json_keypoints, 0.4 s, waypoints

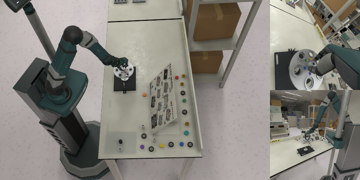R 277 413 1082, 0 0 -100, 49 87 0, 8, tips 16 31 124, 15 63 125, 7 45 62. Base. Camera 857 -521 2565, -25 46 -85, 92 39 -6
{"arm": {"points": [277.3, 413.8, 1201.6, 270.5, 401.0, 1081.7, 284.3, 425.5, 1081.6], "thumb": [16.5, 30.7, 123.9], "index": [15.2, 63.0, 124.8], "middle": [6.6, 44.8, 62.4]}, "base": [0.0, 0.0, 0.000]}

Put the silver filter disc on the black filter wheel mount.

{"arm": {"points": [261.2, 437.2, 1125.0, 256.7, 428.3, 1005.0, 265.6, 446.2, 1005.0], "thumb": [17.8, 45.7, 119.3], "index": [17.8, 48.2, 120.0], "middle": [6.6, 44.4, 63.2]}, "base": [-0.1, 0.0, 0.000]}
